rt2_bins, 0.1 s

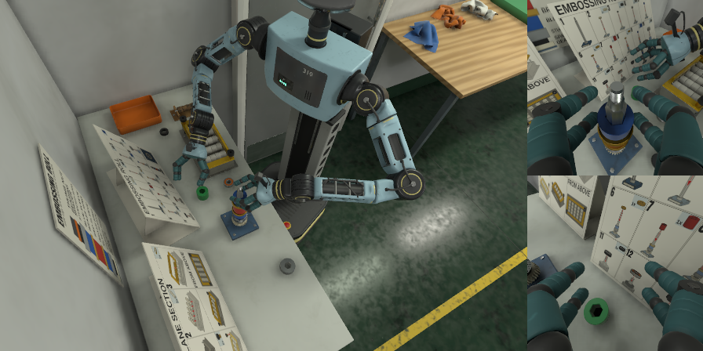R 517 -137 886, 74 38 -56, 46 -89 0, 70, tips 19 -43 131, 19 43 131, -19 43 131, -19 -43 131. L 481 71 980, 43 -76 -50, -87 -49 0, 40, tips 19 28 131, 19 -28 131, -19 -27 131, -19 29 131. Base. Camera 872 422 1893, -46 -31 -83, -64 76 7

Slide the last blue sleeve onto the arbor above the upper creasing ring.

0 128 128 128 128 128 128 95 128 128 128 128 128 128 128 128 128 128 128 128 128 129 128 128 128 128 164 128 128 128 128 128 128 128 128 128 128 128 128 128 128 128
